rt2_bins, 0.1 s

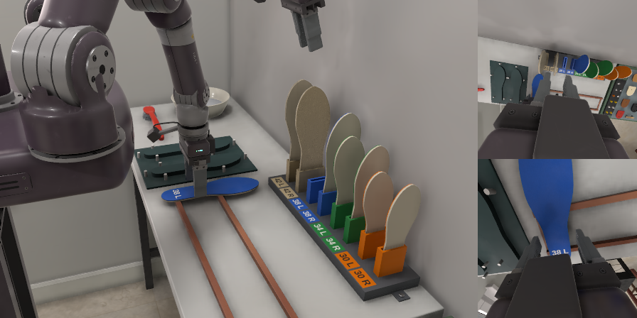R 302 111 39, 0 0 -100, -1 -100 0, 71. L 531 21 375, 30 0 -95, 0 -100 0, 28. Base. Camera 69 -830 598, 30 84 -46, 94 -34 0

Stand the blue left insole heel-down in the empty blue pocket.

0 128 128 123 128 128 128 63 128 128 128 128 128 128 180 128 128 128
